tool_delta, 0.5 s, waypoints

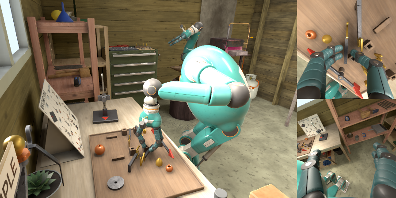R 196 164 1566, -82 50 -29, -21 21 95, 126, tips 0 -75 146, 12 74 147, -12 74 147. L 10 467 659, -5 99 -11, -90 1 44, 18, tips 0 18 146, 12 -17 146, -12 -17 147. Base. Camera 525, 1 37 93, 100 -2 0

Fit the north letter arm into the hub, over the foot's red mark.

L498500519500501500501t500500500i500500500m500499500 B500500500
